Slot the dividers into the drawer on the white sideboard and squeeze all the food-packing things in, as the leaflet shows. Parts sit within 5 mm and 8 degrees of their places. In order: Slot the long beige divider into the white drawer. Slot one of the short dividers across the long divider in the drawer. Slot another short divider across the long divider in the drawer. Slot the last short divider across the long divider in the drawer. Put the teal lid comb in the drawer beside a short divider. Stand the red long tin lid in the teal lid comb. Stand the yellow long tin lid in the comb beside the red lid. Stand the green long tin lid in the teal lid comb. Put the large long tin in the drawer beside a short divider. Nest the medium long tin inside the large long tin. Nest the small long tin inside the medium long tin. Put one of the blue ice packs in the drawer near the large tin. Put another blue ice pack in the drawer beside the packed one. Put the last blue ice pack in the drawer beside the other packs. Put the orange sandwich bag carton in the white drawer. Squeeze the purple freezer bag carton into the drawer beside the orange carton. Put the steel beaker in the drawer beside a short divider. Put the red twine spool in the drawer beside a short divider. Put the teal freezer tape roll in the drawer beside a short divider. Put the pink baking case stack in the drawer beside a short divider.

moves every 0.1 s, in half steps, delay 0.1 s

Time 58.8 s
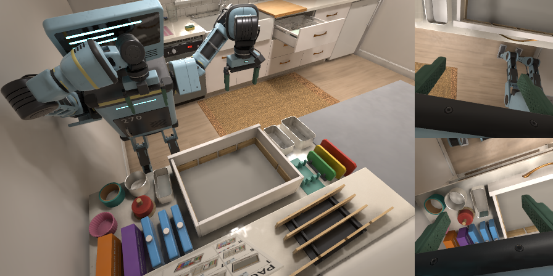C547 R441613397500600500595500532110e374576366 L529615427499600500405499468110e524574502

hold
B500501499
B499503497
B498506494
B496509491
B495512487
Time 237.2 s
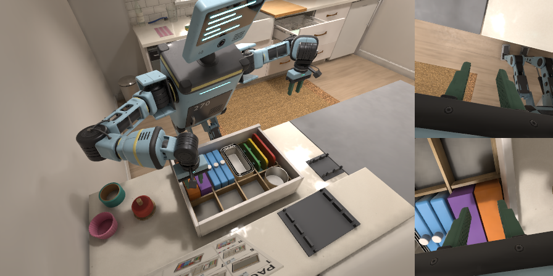C547 R476668348500600500408500461042e400618362 L604655469501600501408501461040e617624542

R391492478
R389494479
R389494479
R390494481500500500500
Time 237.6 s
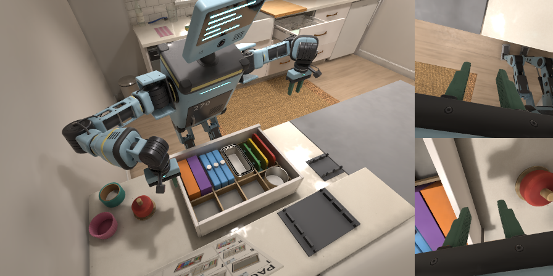C547 R452667344500600500408500461042e382621374 L604655469501600501408501461040e617624542

R393500482
R400510483
R422526485
R455542492
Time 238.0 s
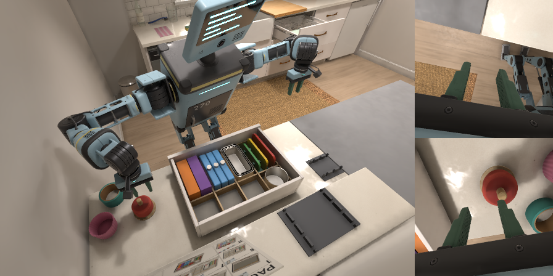C547 R429667340501600500408501461042e370626387 L604655469501600501408501461040e617624542

R482540496
R497520499
hold
R500500500
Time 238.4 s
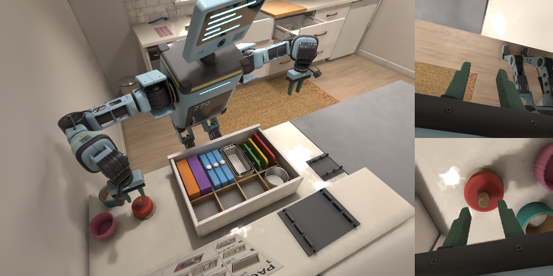C547 R423674339500600501408501461042e367627391 L604655469501600501408501461040e617624542

hold
R500512500
R500534500
R500548500
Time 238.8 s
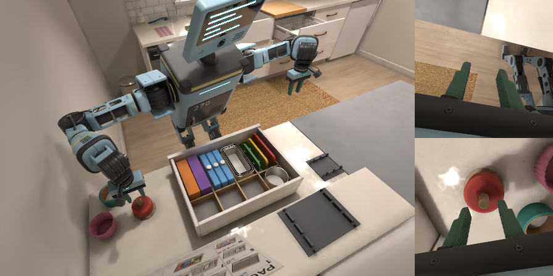C547 R423676339500600500408500461042e367627391 L604655469501600501408501461040e617624542

R500550500
R500536500
R500518500
hold
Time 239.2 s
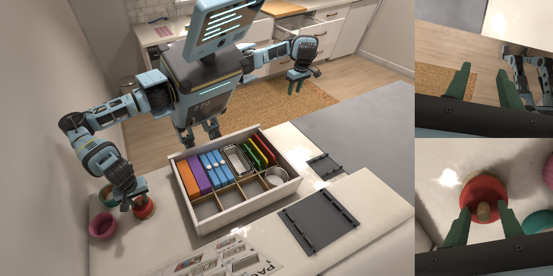C547 R423685339500600501408500461042e367628391 L604655469501600501408501461040e617624542

hold
R500498500500500500460
R500498500500500500460
R500500500500500500464
hold
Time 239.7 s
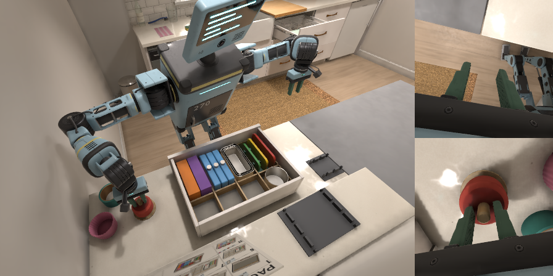C547 R423685339500600500408500461022e367628391 L604655469501600501408501461040e617624542

hold
hold
R500484500
R500454500
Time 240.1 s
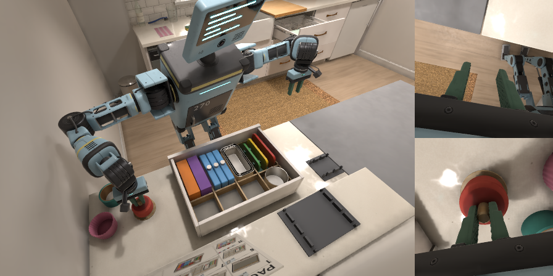C547 R423685339500600501408500461017e367628391 L604655469501600501408501461040e617624542

R502424499
R502406499
R507398501
R514402501
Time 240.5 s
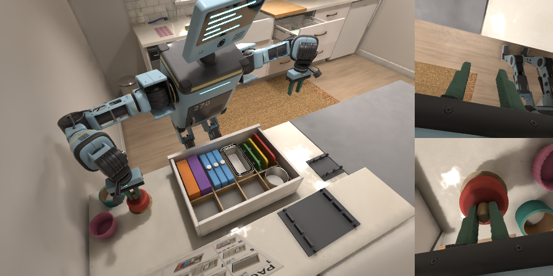C547 R423668339500600500408501461017e367626390 L604655469501600501408501461040e617624542

R540420504
R577448509e544478450
R602474514e551470443 Le499498503
R611486513
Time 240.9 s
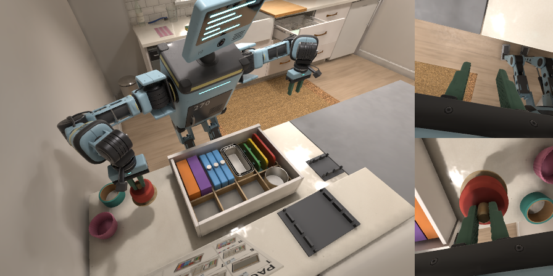C547 R435653340500600500408500461017e373623383 L604655469501600501408501461040e617624542

R611492513
R611494513
R614494514e579474449
R611492513e586470452
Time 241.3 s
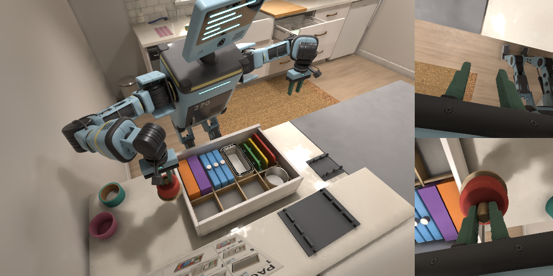C547 R459651343500600501408500461017e387617370 L604655469501600501408501461040e617624542

R611492513e588472458
R611494513
R611494513
R611494513
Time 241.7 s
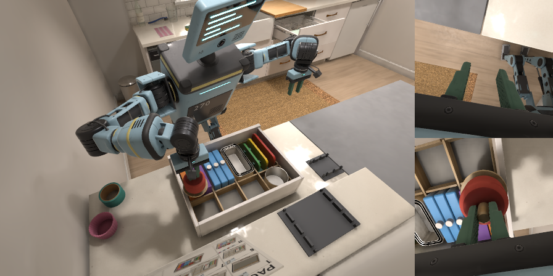C547 R483650346500600500408500461017e407611360 L604655469501600501408501461040e617624542

R611492513
R611492513
R611492513e609480497
R611494513e608482504
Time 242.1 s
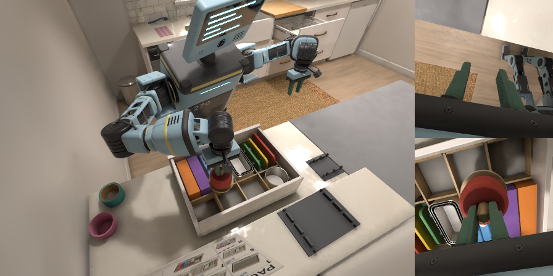C547 R507649349500600501408500461017e429608356 L604655469501600501408501461040e617624542

R609494513e603486511
R609496514
R594510511
R570534508
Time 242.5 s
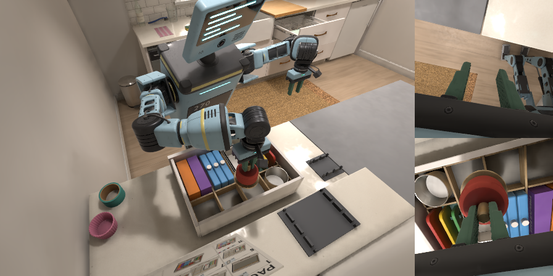C547 R531648352500600501408500461017e453605358 L604655469501600501408501461040e618624542

R542556503
R518566500
R503566501
R498562501
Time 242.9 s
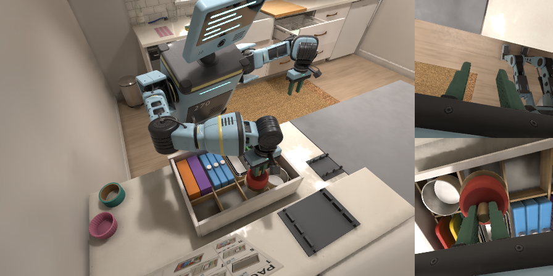C547 R539660352500600500408500461017e463610360 L604655469501600501408501461040e617624542

R500544500
R500518500
hold
hold
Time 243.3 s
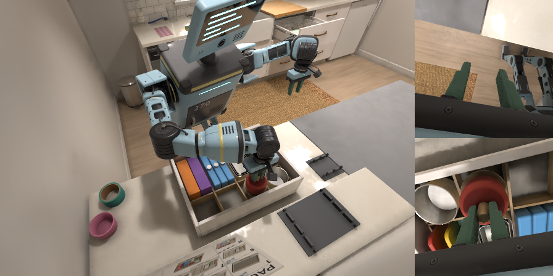C547 R539668352500600500408500461017e462615359 L604655469501600501408501461040e617624542

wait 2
R498510501
R498522501
R498526501
R500524500
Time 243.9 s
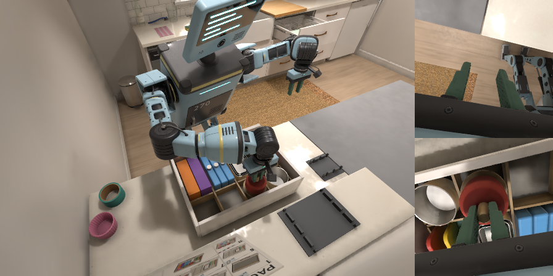C547 R539670352500600500408500461017e462616358 L604655469501600501408501461040e617624542

R500530500
R500538500
R500540500
R500538500
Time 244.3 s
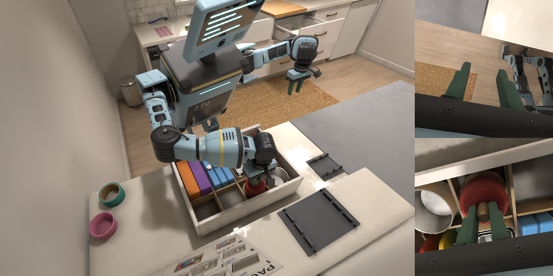C547 R539677352500600500408500461017e462620358 L604655469501600501408501461040e617624542

R500524500
hold
hold
hold
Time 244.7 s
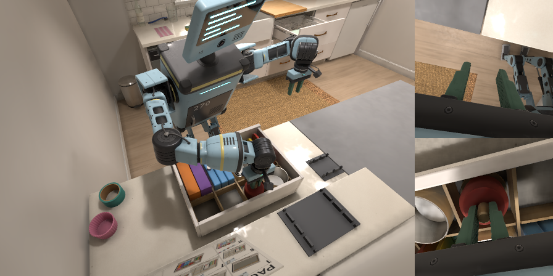C547 R539682352500600500408500461017e462623358 L604655469501600501408501461040e617624542

R500502500500500500517
hold
hold
hold
R500482500
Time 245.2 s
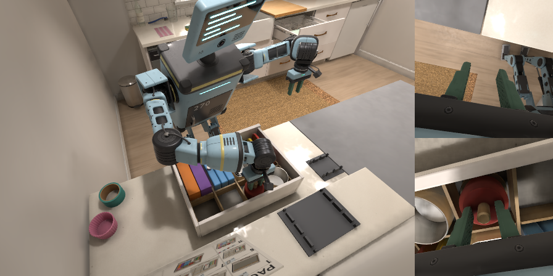C547 R539682352500600500408500461034e462623358 L604655469501600501408501461040e617624542

R500454500
R485432501
R457428500
R428446500
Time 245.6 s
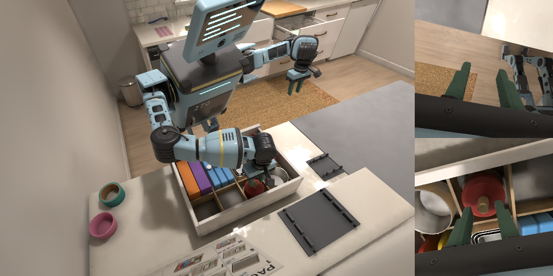C547 R538674352500600500408500461034e461619358 L604655469501600501408501461040e617624542

R405474500e408478485
R394496500
R392502501
R390504502
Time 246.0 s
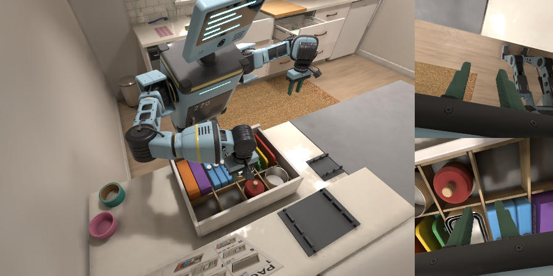C547 R519667352500600500408500461034e442614355 L604655469501600501408501461040e617624542

R392502501
R391502499
R391502499
R392502501
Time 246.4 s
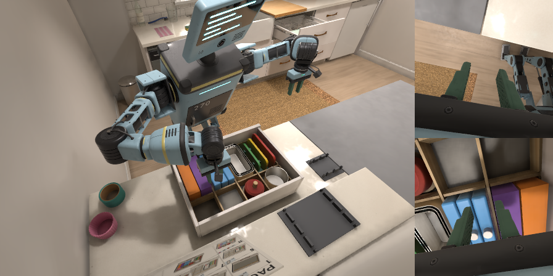C547 R493667353501600500408500461034e413617357 L604655469501600501408501461040e617624542

R392502501
R392502501
R392502501
R391502499
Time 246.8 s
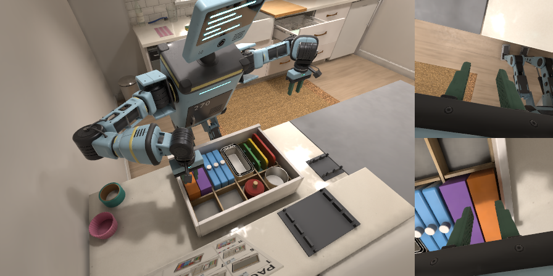C547 R472668353501600500408500461034e396619364 L604655469501600501408501461040e617624542

R391504499
R392504501
R392502501
R392502501
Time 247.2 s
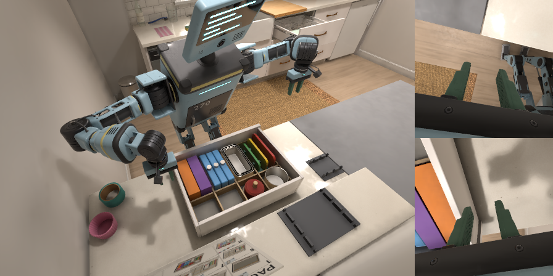C547 R445669353501600500408501461034e372625383 L604655469501600501408501461040e617624542

R392502501
R391502499e449526584 Le500500500
R393502498
R393502498
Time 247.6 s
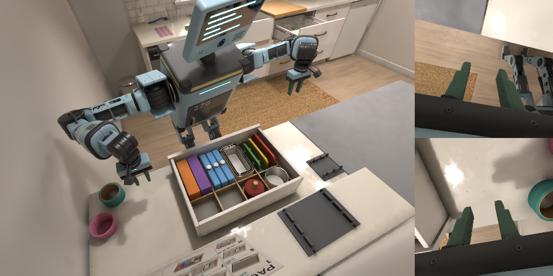C547 R425669353500600500408501461034e363628397 L604655469501600500408501461040e617624542

R389502500
R392504501
R394508500e482500564
R405520500e485484558
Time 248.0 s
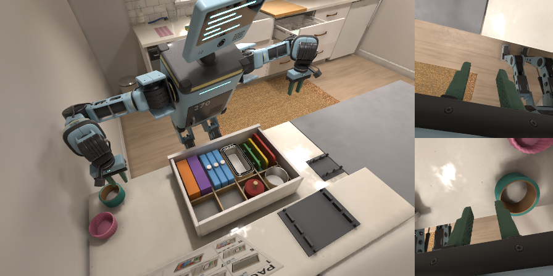C547 R402670354501600501408501461034e356632413 L604655469501600500408501461040e617624542

R430542501e489484547
R457556500
R481558499
R497544499
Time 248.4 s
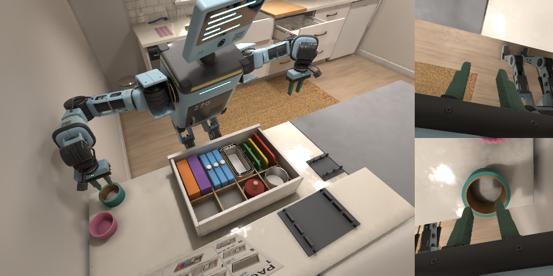C547 R386678354501600501408501461034e354630423 L604655469501600500408501461040e617624542

R502520499
hold
hold
hold
R501520502
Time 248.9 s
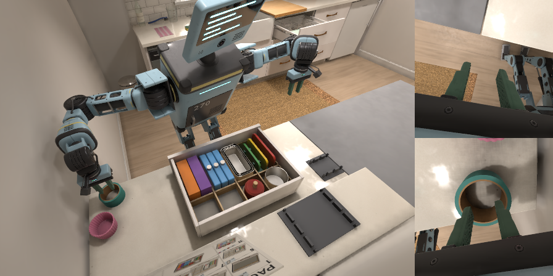C547 R385683354500600501408501461034e354629423 L604655469501600501408501461040e617624542

R501542502
R501548502e500508500
R500540500500500500523
R502524499
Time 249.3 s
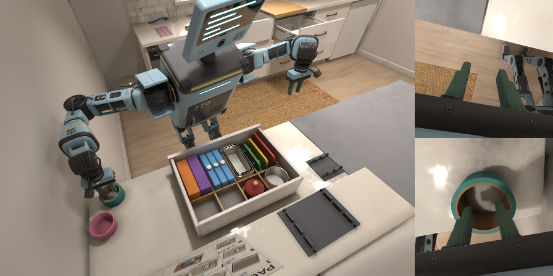C547 R386691354500600501408501461035e354630423 L604655469501600501408501461040e617624542

hold
hold
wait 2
R500496500
R500470500
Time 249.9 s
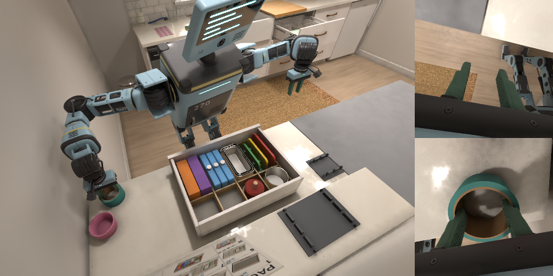C547 R386693354500600501408501461054e354630423 L604655469501600501408501461040e617624542

R500438500
R500416500e499500503
R503406501e502502492
R521408498e503498480
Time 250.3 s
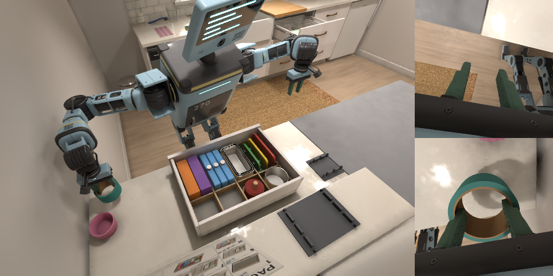C547 R386679354501600500408501461054e354630423 L604655469501600501408501461040e617624542

R546420496500500500500e506484468
R577446491e511474449
R600476492e517484434
R611488491
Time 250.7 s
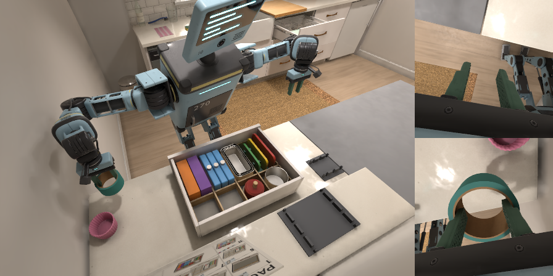C547 R398665353500600500408500461054e355627417 L604655469501600501408501461040e617624542

R611490491
R610492489
R612492490
R611490491
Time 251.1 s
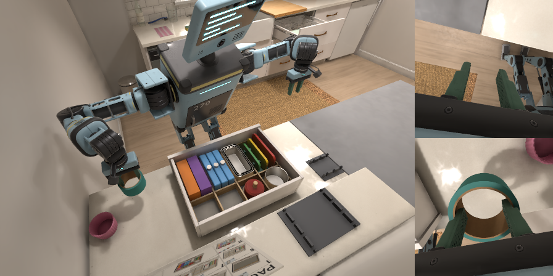C547 R422663351500600500408500461054e362625399 L604655469501600501408501461040e617624542

R609490492
R610492489
R610490489e577490419
R610490489e579488427
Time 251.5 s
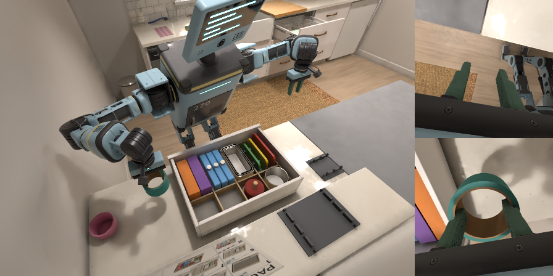C547 R448661348500600500408500461054e379624376 L604655469501600501408501461040e617624542

R611490491e584488433
R609492492e590490439
R612490490
R610492489
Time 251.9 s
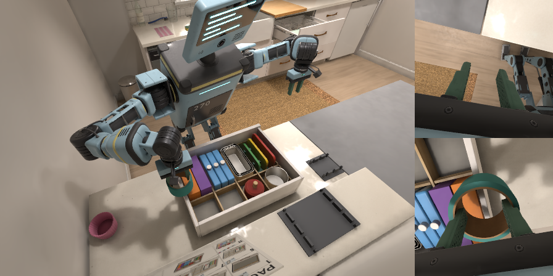C547 R469659346500600500408500461054e394622365 L604655469501600501408501461040e617624542

R610490489
R609490492
R611490491
R608494490
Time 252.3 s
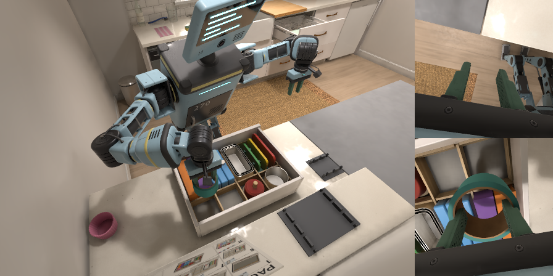C547 R496657344500600500408500461054e422620355 L604655469501600501408501461040e618624542

R604502490
R582524493e573496497
R554546496e543510500
R523562497
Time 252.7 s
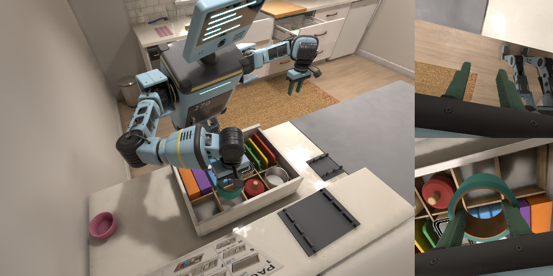C547 R513660342500600500408500461054e437619354 L604655469501600501408501461040e617624542

R506570499
R499564498
R500554500
R500532500
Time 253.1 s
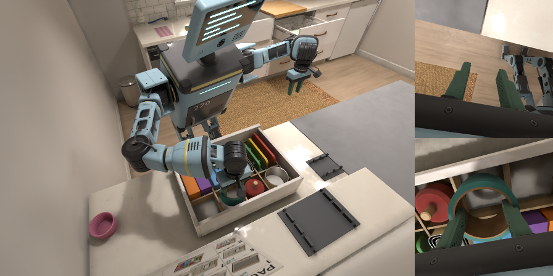C547 R515673342500600500408500461054e439625354 L604655469501600501408501461040e617624542

hold
hold
hold
R498510501
R498522501
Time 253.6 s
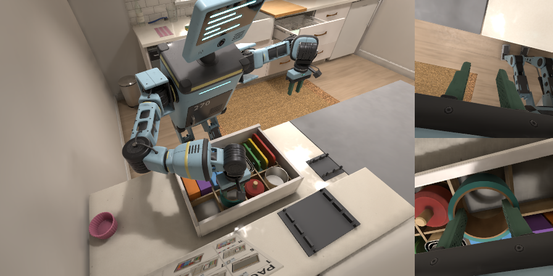C547 R515676342500600500408500461054e439627354 L604655469501600501408501461040e617624542

R498526501
R500524500
R500530500
R500538500
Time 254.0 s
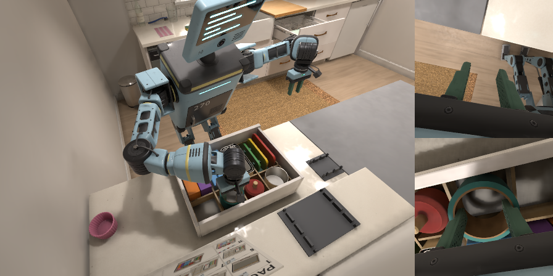C547 R514682342500600500408500461054e439630354 L604655469501600501408501461040e617624542

R500542500
R500538500
R500524500
hold
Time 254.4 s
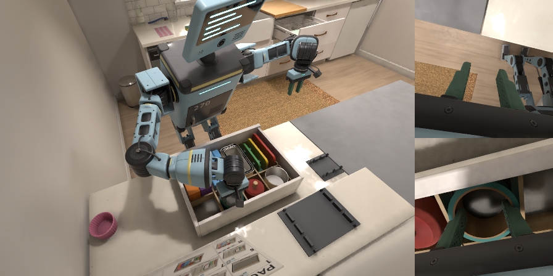C547 R514690342500600500408500461054e439634354 L604655469501600501408501461040e617624542

hold
hold
R500502500500500500490
R500502500500500500490
R500502500500500500490
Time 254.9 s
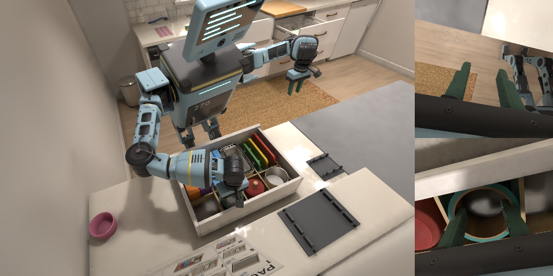C547 R514691342500600500408500461045e439634354 L604655469501600501408501461040e617624542

R500500500500500500496
hold
hold
R500482500
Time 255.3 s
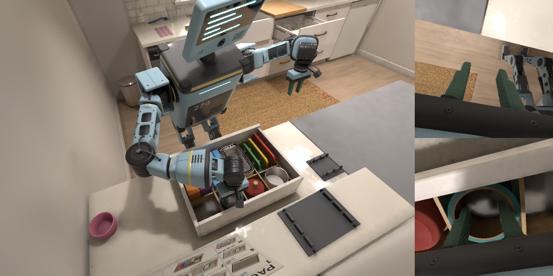C547 R514691342500600500408500461040e439634354 L604655469501600501408501461040e617624542

R500454500
R502424499
R500404500
R487398498500500500496
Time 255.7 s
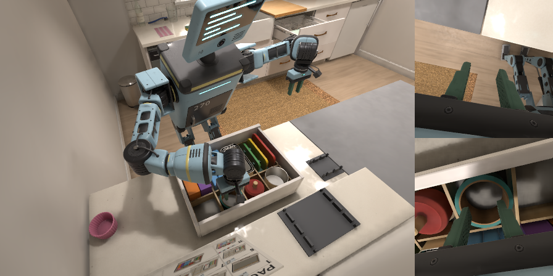C547 R514679342500600500408500461040e439630354 L604655469501600501408501461040e617624542

R468406494
R440436489
R412476483e417488506
R395506481e404502510
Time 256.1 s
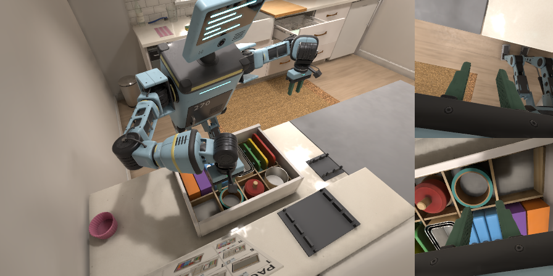C547 R505662340500600500408500461036e433622354 L604655469501600501408501461040e617624542

R392514480e398510518
R392514480e404506524
R393516482
R390514481
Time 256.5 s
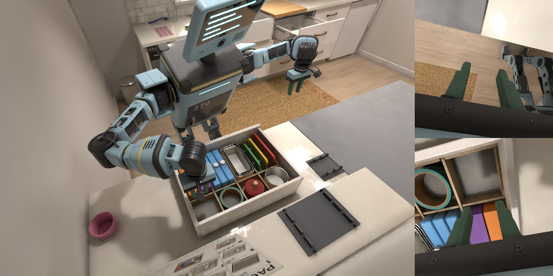C547 R482665336500600500408500461036e412623357 L604655469501600500408501461040e617624542

R390516481
R392514480
R392514480
R392516480
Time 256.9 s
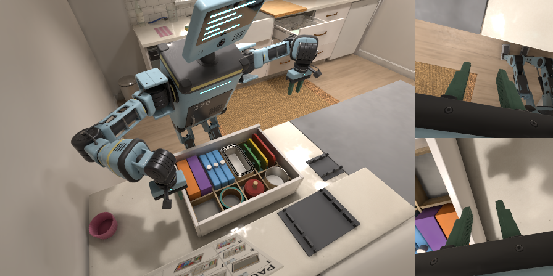C547 R458668332500600500408500461036e393625366 L604655469501600501408501461040e617624542

R392516480
R392514480
R392514480
R392514480
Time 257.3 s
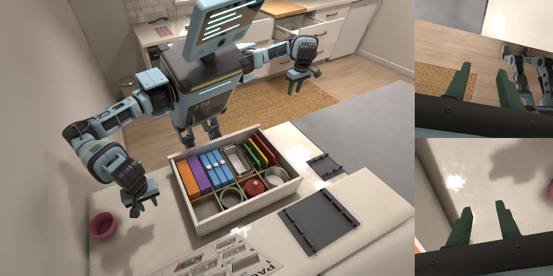C547 R435672328500600500408500461036e379626376 L604655469501600501408501461040e617624542

R392516480
R394514479
R392516480
R394514479
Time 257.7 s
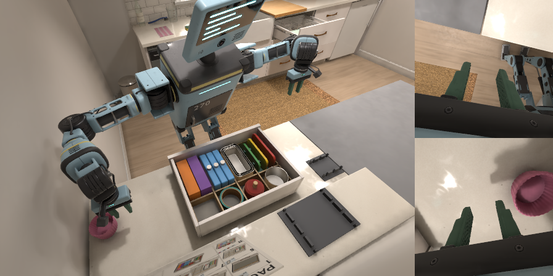C547 R412675324501600501408501461036e370626386 L604655469501600501408501461040e617624542

R393514482
R413520485
R440532489
R469530494
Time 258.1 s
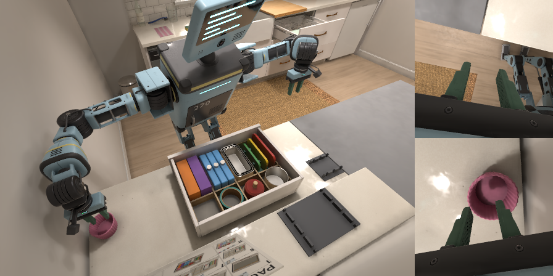C547 R391679321501600501408501461036e366625392 L604655469501600500408501461040e617624542

R489516497
hold
hold
R501500502
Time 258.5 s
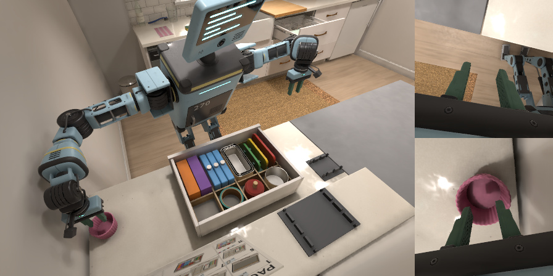C547 R389682320500600501408501461036e365626393 L604655469501600501408501461040e617624542

hold
R500512500
R500534500
R500548500
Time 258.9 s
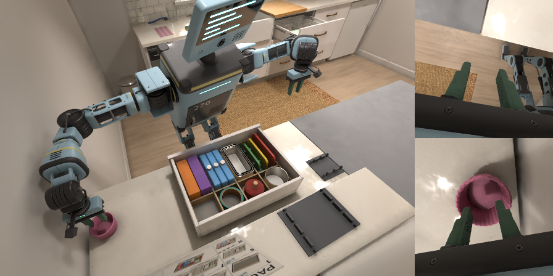C547 R389684320500600500408500461036e365626393 L604655469501600501408501461040e617624542

R500550500
R500536500500500500521
R501516502
hold
